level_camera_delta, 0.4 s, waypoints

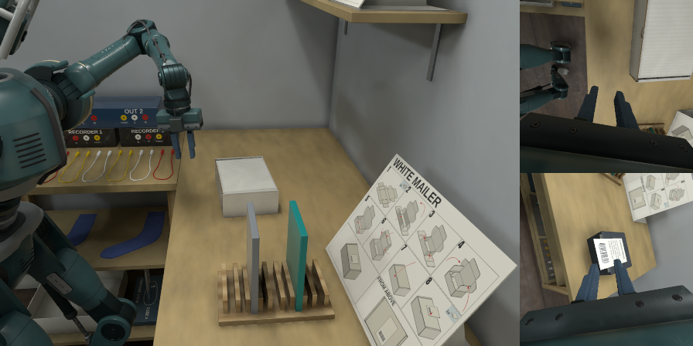R -155 519 256, 66 59 48, 64 -76 5, 26. L -193 469 1068, 9 100 -2, 99 -9 -7, 28. Base. Camera 664, 1 44 90, 100 -2 0

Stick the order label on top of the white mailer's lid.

R501500501500500500500 L501501501500500500500 B501501502
